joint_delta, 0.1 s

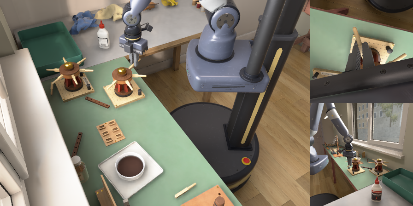R joints -4 37 112 0 30 -56, 402 22 111, 0 0 -100, -86 51 0, 8. Torso joints 464. Base. Camera 302 968 833, 1 -70 -72, -100 -2 1

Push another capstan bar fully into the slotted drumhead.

R496502497501501504492 B500500500
